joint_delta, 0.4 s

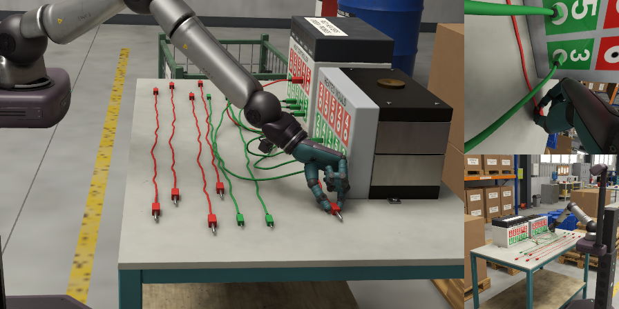R joints 28 67 -4 60 15 -1 -67, 716 -414 13, 11 -67 -73, 99 15 1, 1, tips 14 35 124, 16 59 126, 7 44 69, -10 40 61, -21 40 55. Torso joints 679. Base. Camera 357 -1601 574, 12 93 -36, 99 -11 5

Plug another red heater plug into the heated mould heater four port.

R511471513535489495493499t504526489i505474488m500500496r500501497l500501498 B500500500
